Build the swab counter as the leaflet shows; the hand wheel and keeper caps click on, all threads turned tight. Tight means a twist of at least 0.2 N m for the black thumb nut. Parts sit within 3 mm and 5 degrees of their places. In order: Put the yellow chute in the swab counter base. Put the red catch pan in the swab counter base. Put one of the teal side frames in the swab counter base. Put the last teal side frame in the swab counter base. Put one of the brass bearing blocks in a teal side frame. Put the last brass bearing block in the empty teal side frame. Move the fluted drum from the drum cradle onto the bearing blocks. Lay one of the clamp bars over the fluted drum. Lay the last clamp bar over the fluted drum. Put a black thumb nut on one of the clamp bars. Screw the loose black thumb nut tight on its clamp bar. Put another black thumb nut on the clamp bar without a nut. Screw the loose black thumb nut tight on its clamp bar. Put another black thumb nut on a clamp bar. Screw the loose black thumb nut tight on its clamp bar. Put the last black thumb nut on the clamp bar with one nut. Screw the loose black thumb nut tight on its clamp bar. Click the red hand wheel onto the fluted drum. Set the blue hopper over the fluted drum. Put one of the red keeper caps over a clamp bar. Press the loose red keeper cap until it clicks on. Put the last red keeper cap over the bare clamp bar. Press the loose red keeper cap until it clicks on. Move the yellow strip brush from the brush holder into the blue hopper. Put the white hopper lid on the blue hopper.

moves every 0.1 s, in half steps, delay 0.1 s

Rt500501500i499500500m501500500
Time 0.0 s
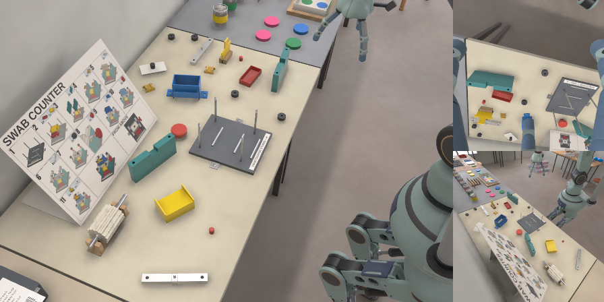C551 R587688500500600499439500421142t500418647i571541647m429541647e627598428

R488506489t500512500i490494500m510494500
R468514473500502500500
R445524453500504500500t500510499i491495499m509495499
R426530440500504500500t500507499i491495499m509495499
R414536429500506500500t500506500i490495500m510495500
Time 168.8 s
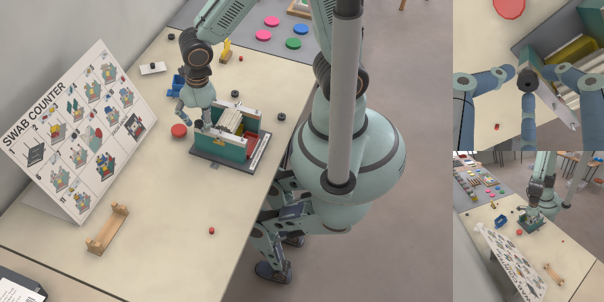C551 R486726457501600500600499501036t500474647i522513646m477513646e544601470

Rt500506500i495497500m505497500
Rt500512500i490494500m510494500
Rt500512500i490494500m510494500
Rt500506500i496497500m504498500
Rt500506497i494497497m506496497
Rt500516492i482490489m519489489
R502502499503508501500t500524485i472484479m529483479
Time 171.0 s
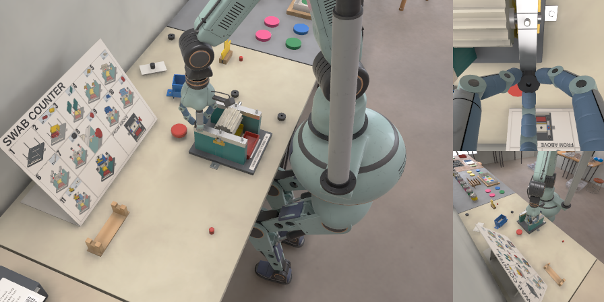C551 R486727457501600501413501451019t500483646i515509646m484510646e544601469

R500498500500562500500t500519490i477486485m522485485
R501498502500562500500t500521488i474484481m525484482
R501498502501564502500t500520489i476485483m524484484
R501498502501564502500t500519490i476486484m522485485
R500498500500562500500t500522488i473485482m525484483
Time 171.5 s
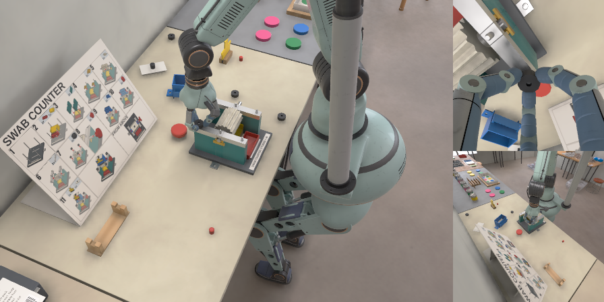C551 R486727457501600501400501509019t500483647i516509646m484510646e544601469

R500498500500562500500t500524486i470483478m527482480
R501498502500562500500t500523487i472484480m526483481
R501498502500562500500t500518491i477487486m520486487
R500498500500562500500t500519490i475487484m521486486
R500498500500564500500t500522488i472486481m523484483
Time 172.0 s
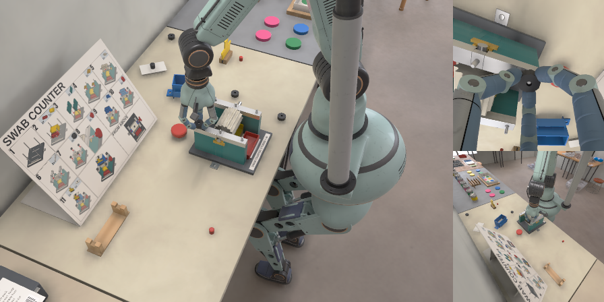C551 R486727457501600501422501563019t500483647i516508646m485510646e544601469

R500498500501562502500t500520490i474488484m520485486
R498498501501562502500t500522488i471487481m523483484
R498498501500564500500t500524486i469485478m525481481
R499498503500564500500t500526485i468485477m527481480
R499498503500562500500
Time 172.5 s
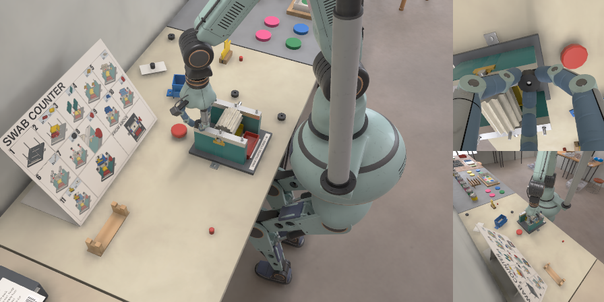C551 R486727456501600500471500596019t500483647i517507646m486510646e544601470

R498498501500562500500m525481480
R498498501502560499500i466487477
R499498503503546501500i465489477m523478481
R499498503500530500500
R501498502500522500500t501526485i466493478m523475480
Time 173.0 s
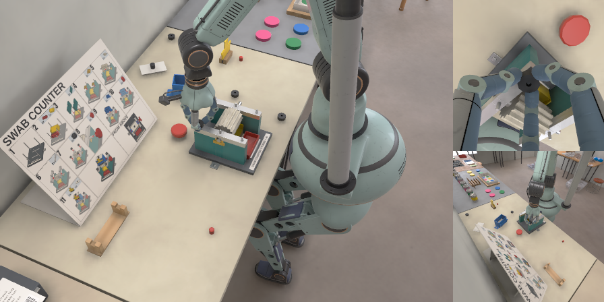C551 R486727456501600501520499598018t500483647i517503646m487513646e544601469

R503498501500522500500t501525485i466494478m522474479
R503498501500522500500
R503498501500524500500t501525485i465496478m521471479
R503498501502538499500t501525485i465498478m520470478
R503498501502552499500
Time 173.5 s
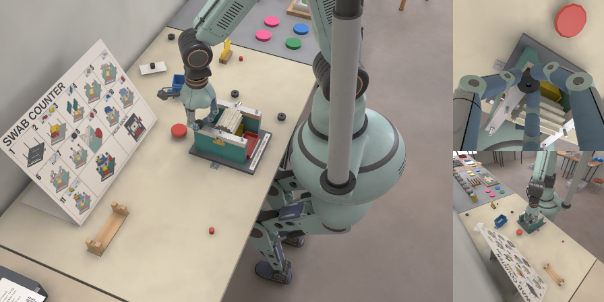C551 R486727456501600500542500591018t500484646i516501645m488514646e543601469

R503498501500546500500t501525485i464499478m519468478
R503498501500530500500
R503498501500524500500t501525485i464501478m519466477
R503498501500522500500t501525485i464502478
R503498501501522502500t502525485i463502478m518465477
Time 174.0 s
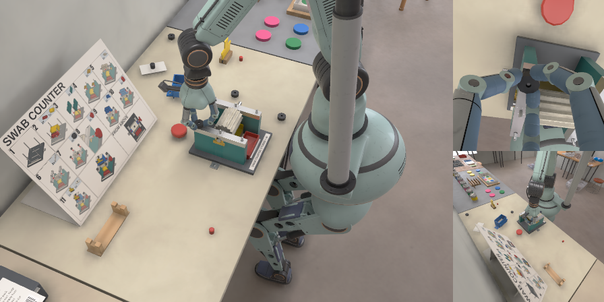C551 R486727457501600500569499573018t500484646i516502645m488514646e543601470

R504498501502522499500t502525486i463503479
R504498501502522499500t502525485i463504478m518464476
R504498501500522500500t502525485
R504498501500522500500t502525485i463505478
R502500499500496500500t502525485
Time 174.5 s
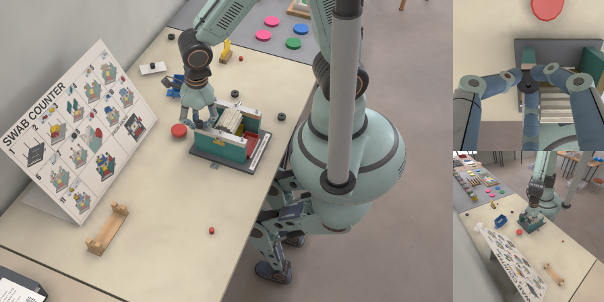C551 R486727457501600500581499558018t500484646i516502645m486513646e544601470

Rt502525485
Rt502524485
Rt502524486
Rt502524486
R500500500500500500500t502524486
Rt502524486
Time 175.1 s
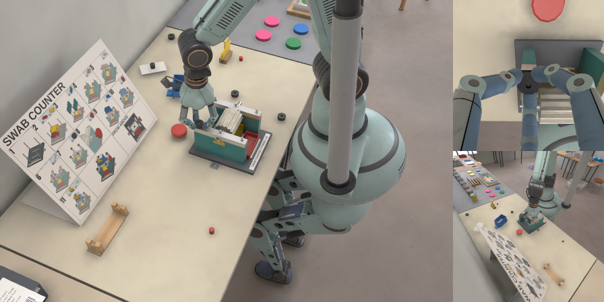C551 R485727457501600500578499563018t500484646i514504645m483512646e543601469

Rt502523486
Rt502523486
R500500500500500500500t502523486
Rt502523486i464503479
Rt502523487
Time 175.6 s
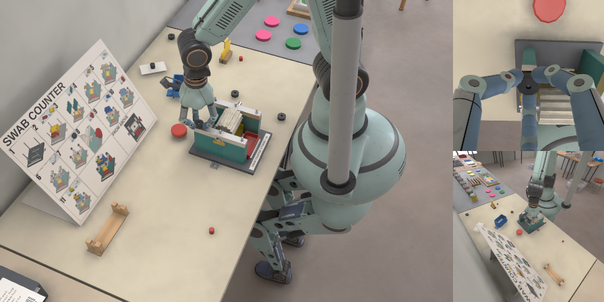C551 R485727457501600500577499564018t500485646i514504645m482511647e543601469

Rt502523487
Rt502522488i466501480m525468476
Rt501511495i483497492m513483491
Rt500499500i500500501m500500501
Rt500498500i502502500m498501500
Rt500496500i503504500m496501500
Rt500491500i507508500m492503499
Rt500491500i508510500m492502499
Ri506507501m496501500
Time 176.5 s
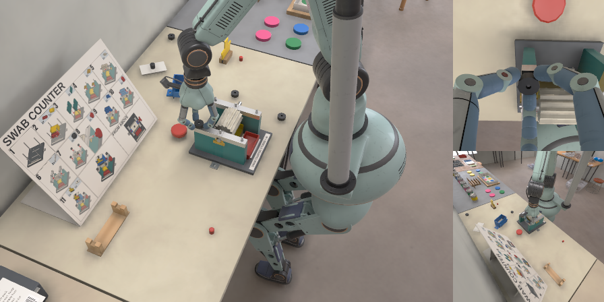C551 R485727457501600500578499563032t500477646i520509646m477514647e543601469

Ri503503501m500499500
R501488502
R504468505500496500500
R500458525500482500500
R494462552500466500500
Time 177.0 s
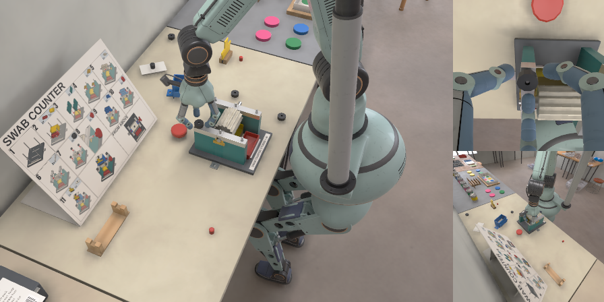C551 R486722458501600500576499565039t500473646i524514647m476514646e548599470

R489474582500446500500
R487488603502428499500
R486498612502416499500
R485508616500408500500
R487516614500404500500
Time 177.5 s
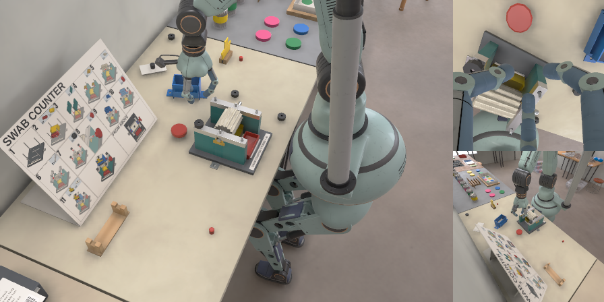C551 R482718483501600500524500597039t500473646i524513647m476514646e547600475

R487522607502402499500
R485526604503402501500
R485528602503400501500
R485530597503402501500
R485532597502400499500
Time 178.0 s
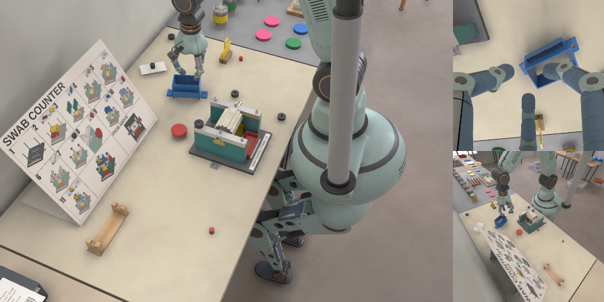C551 R478724511500600499437501578039t500473646i524513647m476514646e536606485

R482532594502400499500
R481530590500402500500
R480530593501402502500
R476530594503402501500
R473528593503402501500
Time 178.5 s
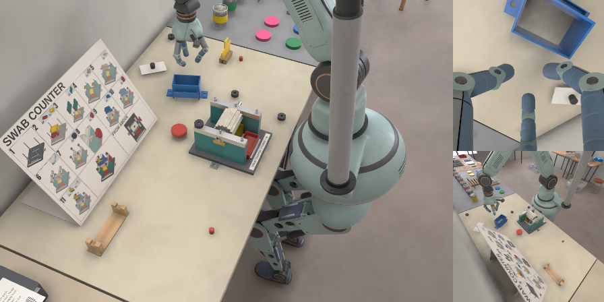C551 R473733537501600499400500495039t500473646i524513647m476514646e526617499

R472526595502402499500
R468526601502400499500
R464526604501400502500
R462526603501406502500
R461526605503410501500
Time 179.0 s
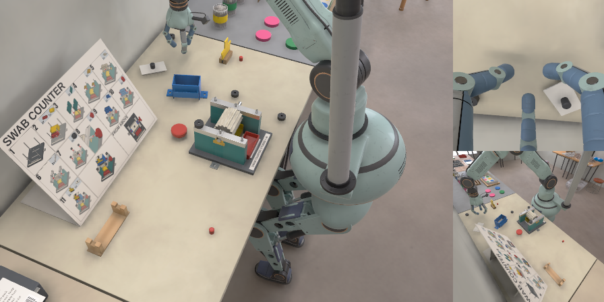C551 R464740565501600499444499417039t500473646i524513647m476514646e517636516

R461524601503420501500
R462522596503428501500
R467520578501446502500
R475518559500462500500
R486512534502478499500
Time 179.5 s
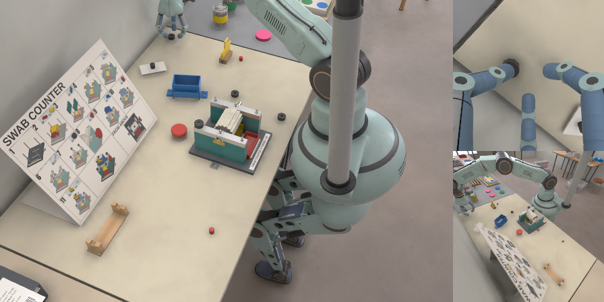C551 R455746589501600499505499400039t500473646i524513647m476514646e512666530

R494506513503492501500
hold
hold
hold
hold
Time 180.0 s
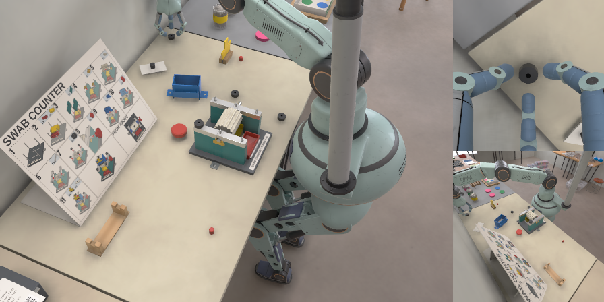C551 R453747592501600500511499401039t500473646i524513647m476514646e512669531

R497512499500498500500
R497526499
R499528498
R499522498
R500510500
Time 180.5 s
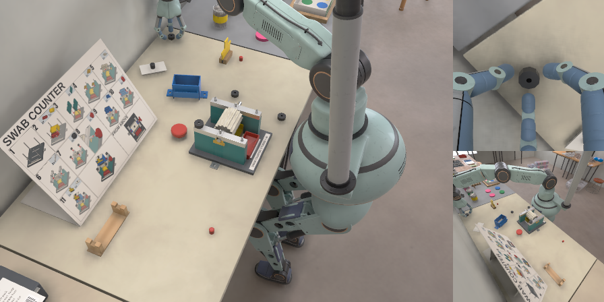C551 R453752592501600499512499401039t500473646i524513647m476514646e511672531

hold
hold
hold
Rt500511500i489494500m510494500
hold
Rt500511500i489494499m511494500
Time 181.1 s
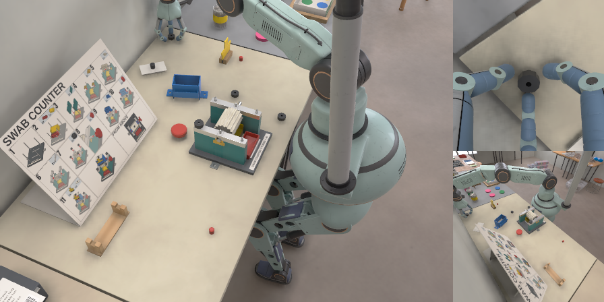C551 R453752592501600500512499401029t500478646i520511647m480511647e511672531

Rt500502499i496498498m504498498
Rt500507496i489494493m510494494
Rt500513493i482490489m518490489
R501490497500498500500t500515492i480489488m519489488
R505472490500496500500i481489489
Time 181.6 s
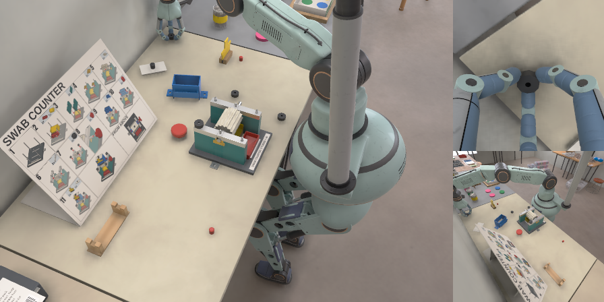C551 R453752592501600499512499401020t500482646i515509646m484509646e512671531

R514458472500492500500i482489489
R528448445500486500500
R541446419500480500500
R549448406500474500500
R552454401499472498500
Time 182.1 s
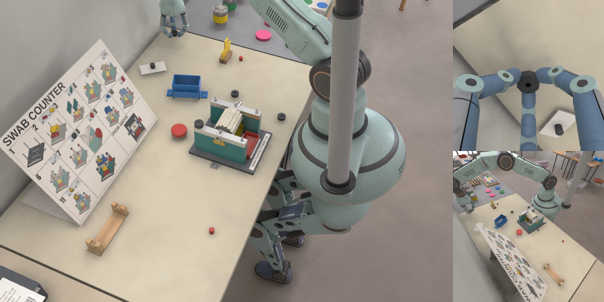C551 R460740578500600500525500403020t500482646i515509646m484509646e517640519

R551458397497470499500
R549460393497468499500
R549464392499466498500
R545468393499468498500
R543470392497470499500
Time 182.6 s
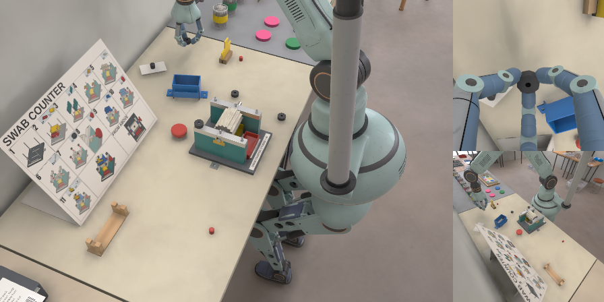C551 R474729550500600501552501415020t500482646i515509646m484509646e529615500

R542474390497474497500
R539476388497478497500i483488489m517489490
R537478387497478499500
R536482385497476499500
R536486385499472498500
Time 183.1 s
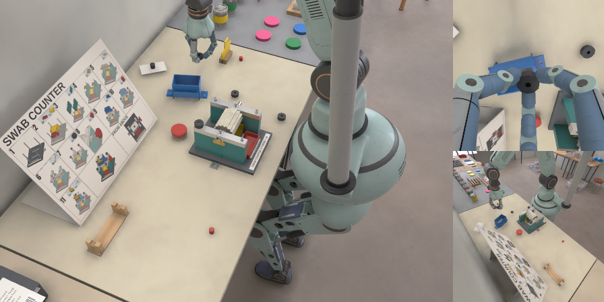C551 R486722519500600500571500430020t500482646i516508646m484509646e543602483

R534488386499468498500
R532492386497466499500
R531496395497466499500
R527502414497470499500
R519510437497476499500
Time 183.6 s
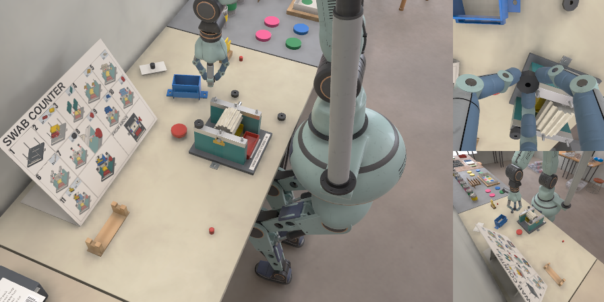C551 R495720490500600501589500454020t500482646i516508646m484509646e557597473

R510512461497484499500
hold
hold
hold
Ri483488490m517488490
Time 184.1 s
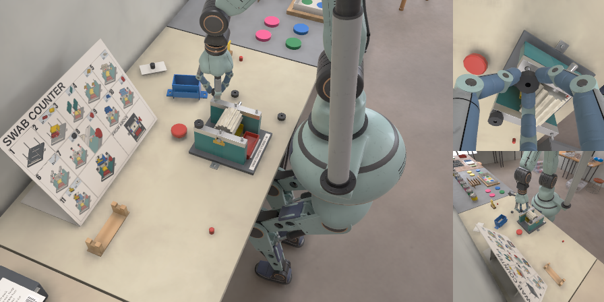C551 R497721483501600500593499463020t500482646i516508646m484509646e557597473

R498502501
R498506501
R498510501
R500510500
R500506500
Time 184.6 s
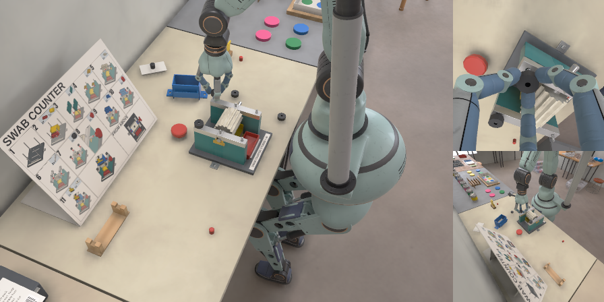C551 R497723483501600500593499463020t500482646i516508646m484508646e555597473

R500504500
hold
R502502499
R502502499
R501502502
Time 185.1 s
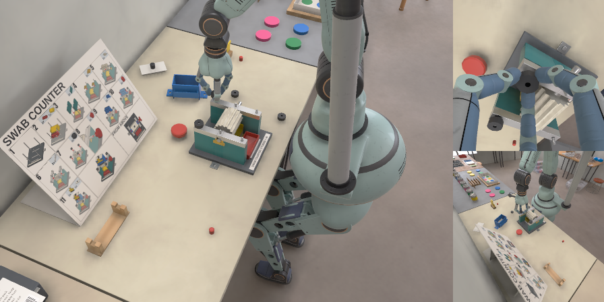C551 R497724483501600500593499463020t500482646i516508646m484508646e555597473

R499504503
R498508501
R500510500
R500510500
hold
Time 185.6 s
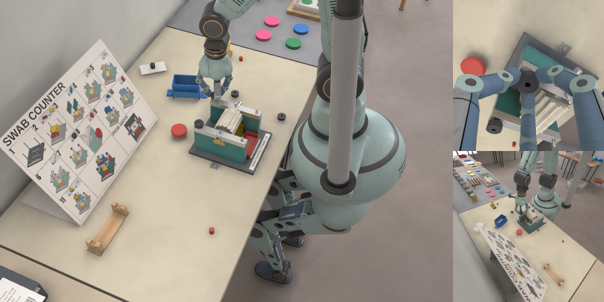C551 R497726483501600500593499463020t500482646i515508646m484509646e553598474

hold
hold
R498502501500508500500t500515492i484487490m517488489
R498502501500544500500
R500502500500584500500
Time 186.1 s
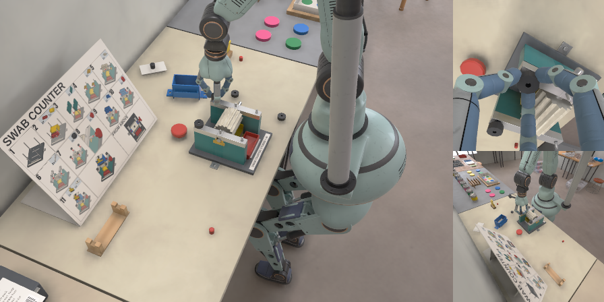C551 R497726483501600500587499450020t500482645i516508646m484509646e553598474

R501502502500602500500
R501500502500606500500
R501502502500604500500
R501502502500606500500
R501502502500606500500
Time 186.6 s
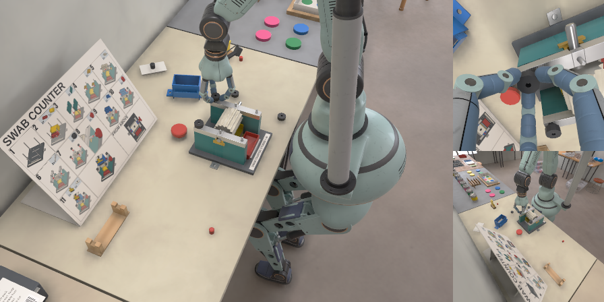C551 R497726483500600500507500400020t500482645i516508646m484509646e553598474

R501502502500604500500
R501502502499606498500
R501502502499608498500
R501502502500606500500
R502502499500606500500t500515493i482489490m515487490
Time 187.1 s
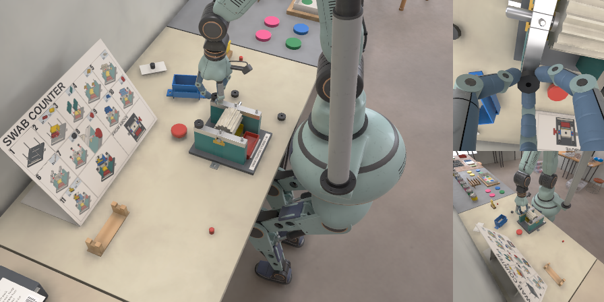C551 R497726483501600500420500440020t500482645i517507646m485509645e553598474

R502502499500604500500
R502502499500606500500
R502502499500606500500
R500502500500606500500
R500502500500604500500
